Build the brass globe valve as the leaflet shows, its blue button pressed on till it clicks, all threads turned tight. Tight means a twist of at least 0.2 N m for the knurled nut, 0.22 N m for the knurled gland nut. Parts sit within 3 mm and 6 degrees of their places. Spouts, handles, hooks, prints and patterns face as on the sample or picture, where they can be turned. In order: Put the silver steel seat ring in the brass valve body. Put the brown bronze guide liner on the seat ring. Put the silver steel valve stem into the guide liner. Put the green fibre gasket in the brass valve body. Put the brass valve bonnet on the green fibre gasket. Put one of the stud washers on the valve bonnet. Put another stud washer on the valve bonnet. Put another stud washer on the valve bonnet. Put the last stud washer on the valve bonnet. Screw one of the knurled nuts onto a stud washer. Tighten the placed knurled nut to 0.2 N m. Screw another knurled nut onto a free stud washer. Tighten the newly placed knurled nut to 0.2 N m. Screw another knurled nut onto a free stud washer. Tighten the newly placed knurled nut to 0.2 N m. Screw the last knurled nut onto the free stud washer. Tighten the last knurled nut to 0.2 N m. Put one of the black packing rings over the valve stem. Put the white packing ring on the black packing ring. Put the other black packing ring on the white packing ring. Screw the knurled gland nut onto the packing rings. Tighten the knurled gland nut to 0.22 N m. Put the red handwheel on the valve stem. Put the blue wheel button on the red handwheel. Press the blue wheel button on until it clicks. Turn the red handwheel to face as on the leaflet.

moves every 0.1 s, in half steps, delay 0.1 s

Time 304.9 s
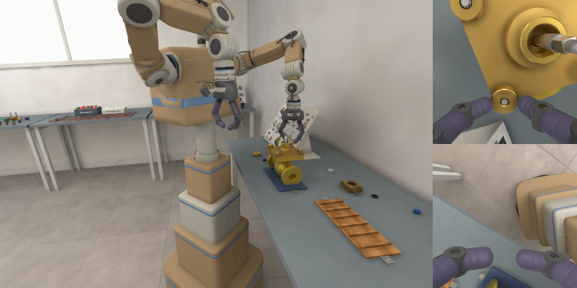C520 R507545419500600500439500580018t500482631i500517631e458459401 L582582491499600500401499514023t500521645i500480646e592477534

L500498502500390500500t500502500i500497500
L500500502500386500500
L500498502500386500500t500501501
L498498504500388500500i500499500
L498498502500386500500
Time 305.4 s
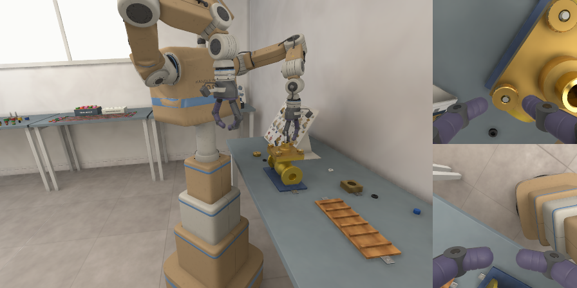C520 R507545419500600500439500580018t500482631i500517631e458459401 L583581491500600500425500434031t500524645i500476647e595482536

L498498502500386500500
L498498502500384500500
L500498502500386498500
L500498502502384500500e502514498
L498498502502388500500e498498496
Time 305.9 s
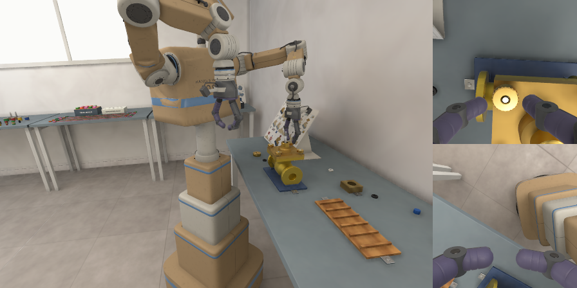C520 R507545419500600500439500580018t500482631i500517631e458459401 L583581491500600500531500405032t500525646i500476647e597488538

L498498504500386500500
L498496504500384498500e498496498
L498496502500384500500e496494496
L498498502500388500500
L498498502500386500500e500504498
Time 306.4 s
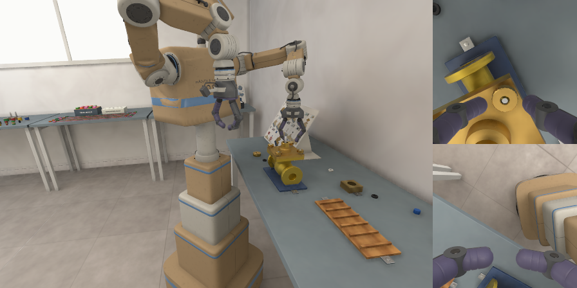C520 R507545419500600500439500580018t500482631i500517631e458459401 L583581491500600500595500468032t500525646i500476647e597488537

L500498502500386500500
L500498502500388500500e500504498
L500498504500388500500e496496496
L498496504500386500500
L498498502500388500500e498498498
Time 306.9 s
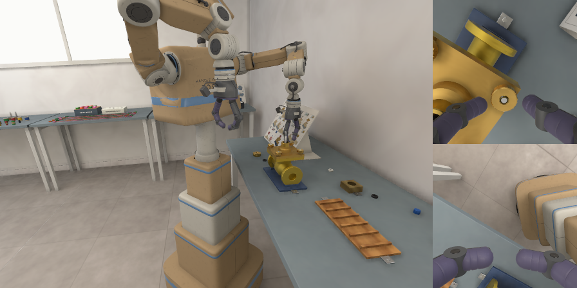C520 R507545419500600500439500580018t500482631i500517631e458459401 L583581491500600500568500574032t500525646i500476647e597488538

L500498502500388500500
L500496502500386500500e500500500
L498498504500384500500e498494498
L498500504500392500500
L498510502500416500500
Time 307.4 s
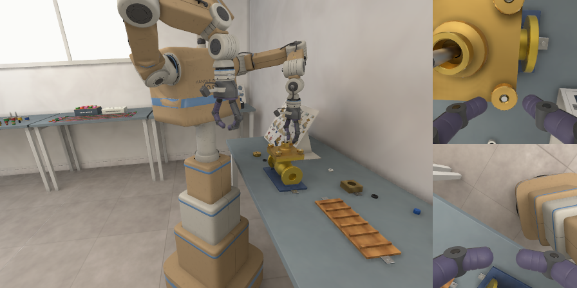C520 R507545419500600500439500580018t500482631i500517631e458459401 L583581491500600500471500596032t500525646i500476647e597488538

L500520502500446500500t500494500i500505500
L500518502500474500500
L498508502500494500500i500505500
L498500502500516500500t500497499i500503499
L498498504498536500500t500493497i500510496
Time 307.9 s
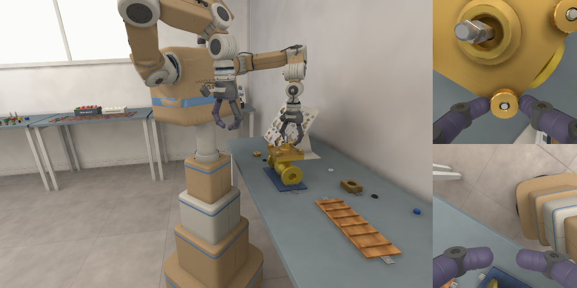C520 R507545419500600500439500580018t500482631i500517631e458459401 L583585491500600500433499574024t500520646i500479647e597492537

L498498502498566500500t500488495i500517493e496488496
L498498502500592500500
L498496502500606500500t500488496i500519493
L498496502500608500500t500487495i500521492e493478493
L498496502500610500500t500486494i500522491
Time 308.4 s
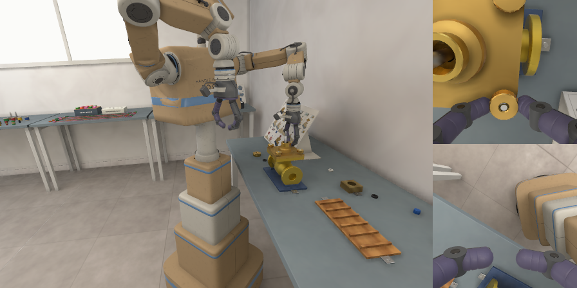C520 R507545419500600500439500580018t500482631i500517631e458459401 L583585491500600500490500600021t500518645i500480646e597489536

L498496504500608500500
L498498504500610500500t500486495i500521492
L498496504500610500500i500520492e491480491
L498496504500608500500
L498498504500608500500
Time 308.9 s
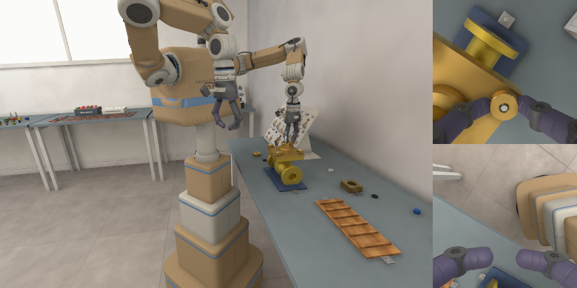C520 R507545419500600500439500580018t500482631i500517631e458459401 L583585491500600500579500561021t500518646i500481646e595484535

L498498504500608502500t500487495i500519493
L498496504500610502500i500518493
L498496504500608500500t500488496i500517494e496496496
L498498504500610500500e502506500
L498498504500610500500i500516494
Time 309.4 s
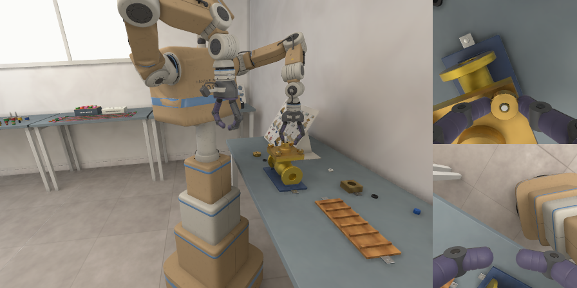C520 R507545419500600500439500580018t500482631i500517631e458459401 L583585491500600500595500468021t500519646i500481646e593481533

L500498504500610500500t500489496i500515495e502504500
L498498504500608500500i500514495
L500498504500606500500t500490496i500513495e502506500
L500498504500608500500i500512496
L500498504500608502500e500500500
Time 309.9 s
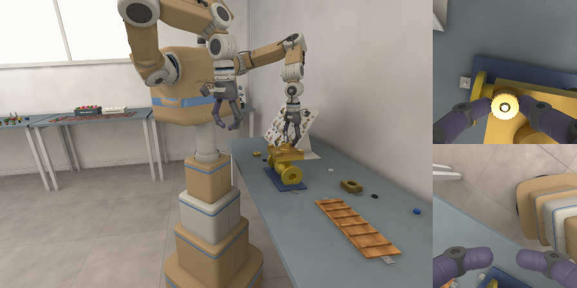C520 R507545419500600500439500580018t500482631i500517631e458459401 L583585491500600500524500403021t500519646i500481646e593481533

L500498504500606502500e500500500
L500498504498608500500t500489496i500513495e502506500
L500498504498608500500e502504500
L500498504500610500500
L500498504500610500500e498500498
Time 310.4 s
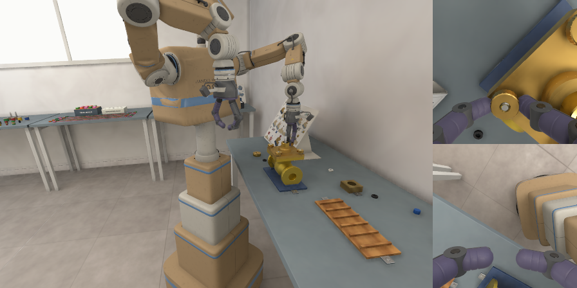C520 R507545419500600500439500580018t500482631i500517631e458459401 L583585491500600500432500427021t500519646i500481646e593481534

L498496504500608500500
L500498504500608500500
L500498504500602500500i500514495
L500496504500564500500t500489496i500515495
L500498504500524500500
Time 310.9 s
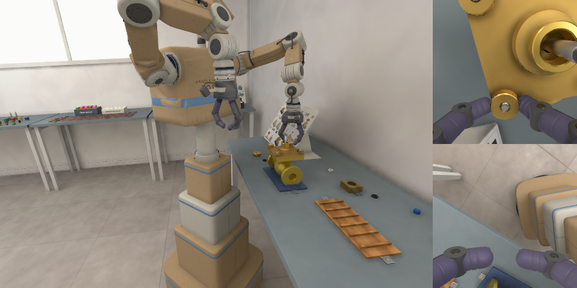C520 R507545419500600500439500580018t500482631i500517631e458459401 L583585491500600500401500516021t500519646i500481646e591479532

hold
hold
L500492504t500492497i500511496
L500488504498498500500t500497499i500504499
L500480504498484500500t500501500i500499500
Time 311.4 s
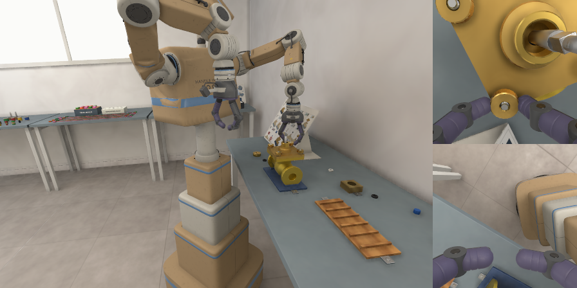C520 R507545419500600500439500580018t500482631i500517631e458459401 L583585491500600501404500526021t500519646i500481646e591478532

L500474502500464500500t500503500i500497500
L498480502500432500500t500504500i500496500
L498492502500404500500t500504500
L498498502500392500500t500503500
L500498502500388500500
